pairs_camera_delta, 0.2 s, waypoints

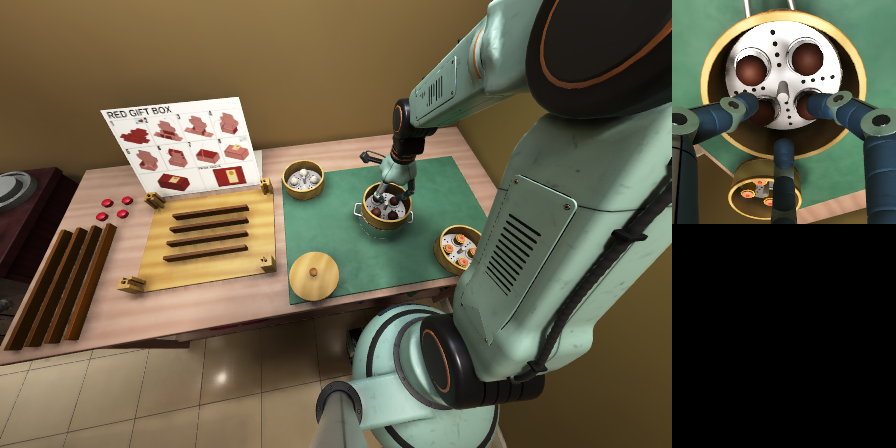R 159 -90 669, 0 49 87, 77 -55 31, 42, tips 0 -31 147, 25 14 147, -24 14 147. Base. Camera 705, 0 -49 -87

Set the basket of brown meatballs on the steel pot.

rotation rx=-0.3 ry=+0.2 rz=+0.3 grip=-20 thumb thumb_x=+0 thumb_y=+7 thumb_z=-2 index index_x=-8 index_y=-5 index_z=-3 middle middle_x=+8 middle_y=-4 middle_z=-3 | base forward=+0 left=+0 turn_left=+0.0
